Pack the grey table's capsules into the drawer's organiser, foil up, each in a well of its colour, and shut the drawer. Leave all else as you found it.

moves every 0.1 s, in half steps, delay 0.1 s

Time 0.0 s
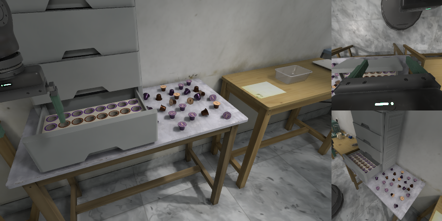C535 R427570332500600500409500459110e405484247

hold
R499500498 B500498500
B501493500
B501486501
B502479501
B502473501
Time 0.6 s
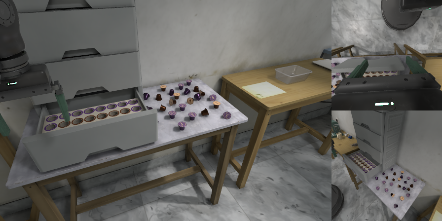C535 R430570334500600500409500459110e408484248

B503467502
B503461502
B504455502
B505449502
B505445503
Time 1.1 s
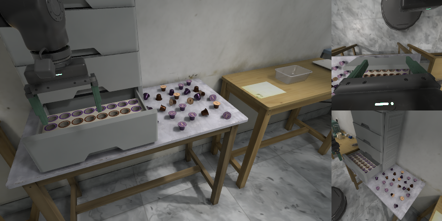C535 R451570346500600500409500459110e429484261

B505441503
B505437503
B506434503
B506432503
B507430504
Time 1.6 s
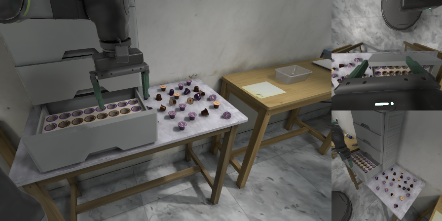C535 R477570362500600500409500458110e453484274

B507429504
B506428503
B506428503
B506429504
B506431504
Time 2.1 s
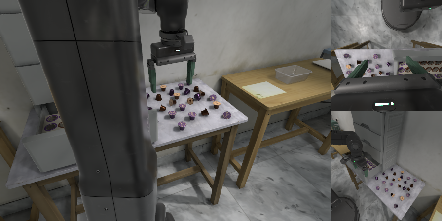C535 R513570384500600500410500456110e493484298

B506433503
B506435503
B506438503
B505443503
B504448502
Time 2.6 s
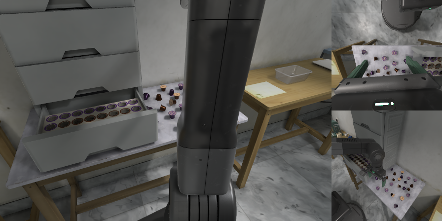C535 R539570400500600500410500455110e518484312

B504452502
B504457502
B504463502
R497498499 B503469502
B502476501
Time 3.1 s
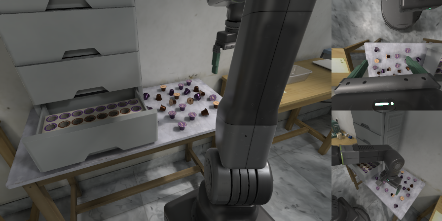C535 R558570413500600500411500455110e539484326

B501482501
B501489501
hold
hold
hold
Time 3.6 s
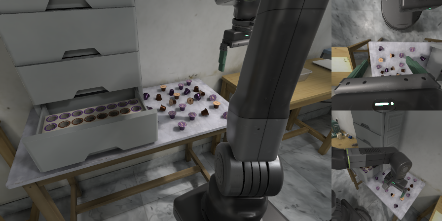C535 R563570417500600500411500454110e546484330

hold
hold
E508501
E531506
E564512
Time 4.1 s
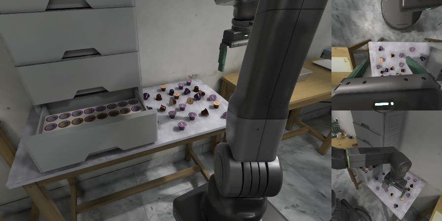C535 R563570417500600500411500454110e546484330

E597518
E620522
E628523
E618521
E593516
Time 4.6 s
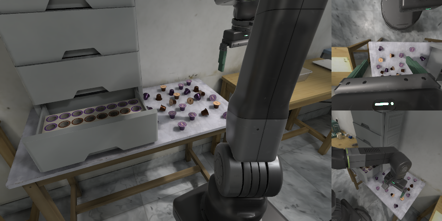C535 R563570417500600500411500454110e546484330

E557510
hold
hold
hold
hold
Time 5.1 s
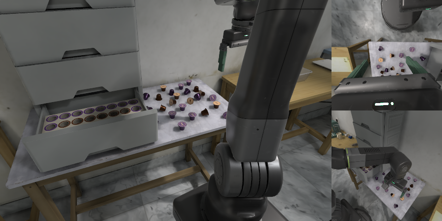C535 R563570417500600500411500454110e546484330

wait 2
R478496495500500500460
R455494492500502500460
R430498487500502500460
R412502487500502500500
R397504486500504500460
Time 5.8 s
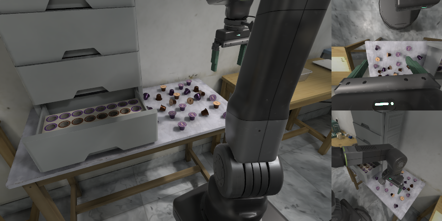C535 R552570415500600500410500456092e545484326

R389506484500504500464
R385508482
R383508481501504503500
R382508482
R384508483499504502500
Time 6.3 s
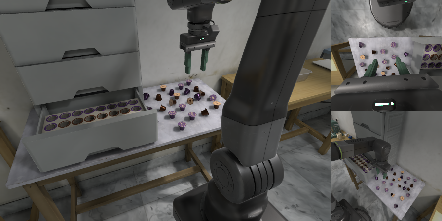C535 R521572410501600500409501459045e543484326

R384508483499504502500
R385508482
R396508483501504503500
R409506488
R430504492499502502500
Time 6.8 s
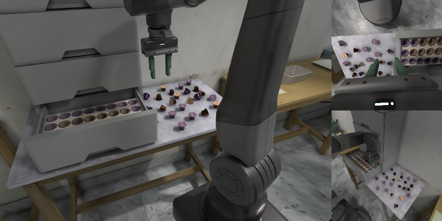C535 R492574406500600500408501462045e536485332

R449500493
R473500495
hold
hold
hold
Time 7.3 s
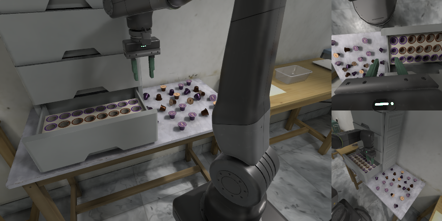C535 R482574404500600500407500462045e533485334

hold
R517508516502500501500
R534518534504498505500
R551532550506496506500
R561544560506496506500
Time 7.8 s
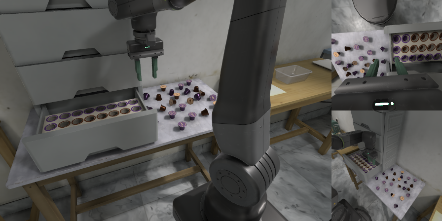C535 R486576408498600501408499462045e533485334

R567556574506496506500
R568562584506496506500
R564564593505498503500
R555564597
R545564603501504498500
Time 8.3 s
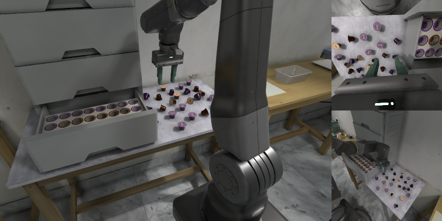C535 R504593432493600506409496458045e530490354

R536564606497504496500
R529566606497504494500
R523568605495504493500
R518562594495504493500
R517556579497504494500
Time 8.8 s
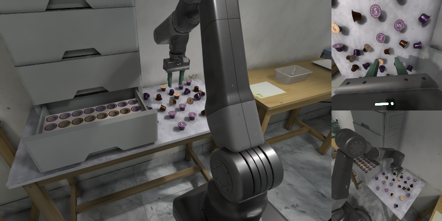C535 R513612461498600502408498462045e524506383

R510550553
R506542531
R502522513500502500500
hold
hold
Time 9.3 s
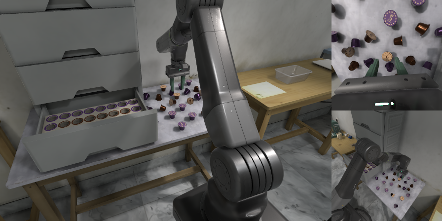C535 R515622471500600500407500464045e523514393

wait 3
R499498497
hold
R499498497
R499498497
hold
hold
R499514497500498500500
R499528497
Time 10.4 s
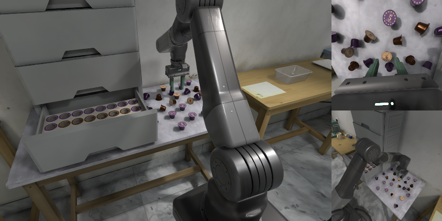C535 R515622471500600500407500464045e523514393

R499532497
R501524498
R501516498
R501510498
R499504497
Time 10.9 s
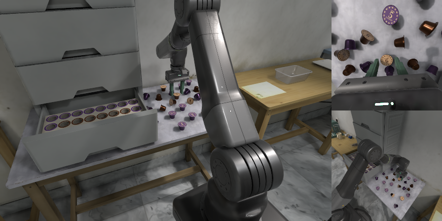C535 R515629471500600500407500463045e522517395

hold
hold
R501500498501500498490
hold
hold
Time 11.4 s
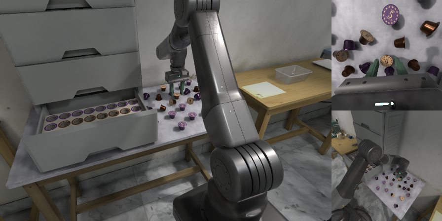C535 R515630471501600500407501463045e522517396

hold
hold
hold
R498476495
R496452486501500503500
R493436467503498504500
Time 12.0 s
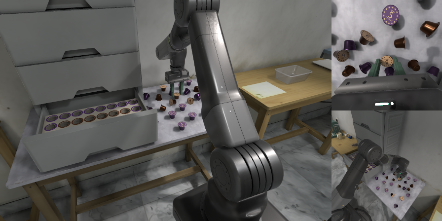C535 R515627470500600500407500463037e523514393

R489432444502498505500
R483434418502498508500
R479442403504496509500
R475446394506496510500
R472450392504496509500
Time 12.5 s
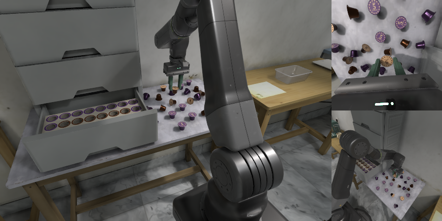C535 R511612454494600503408496461037e525501376

R464452394502498508500
R456454399502498505500
R445456403
R437458405497500501500
R428464409495502497500
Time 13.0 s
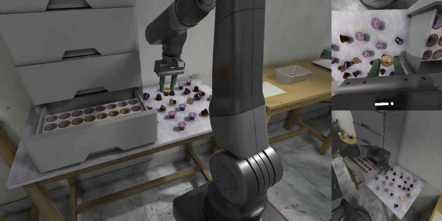C535 R500599426488599506409492459037e530488349

R421470415496502495500
R415480416497502494500
R412486419495502493500
R408494421495502493500
R409498424495502493500
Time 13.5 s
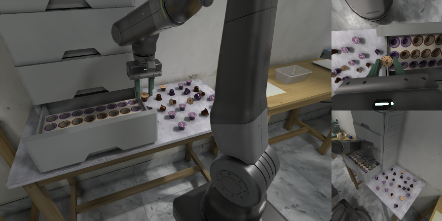C535 R476592400494600503408496461037e528486335

R419506432497502494500
R431516443496504495500
R451526460
R471532478498500499500
R489520492
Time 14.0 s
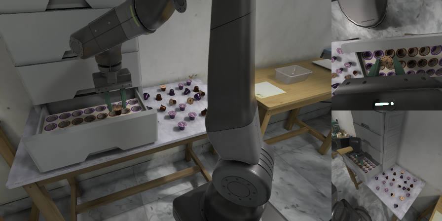C535 R459595385499600501407500463037e520488335

R497506496
hold
hold
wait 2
R504500502
hold
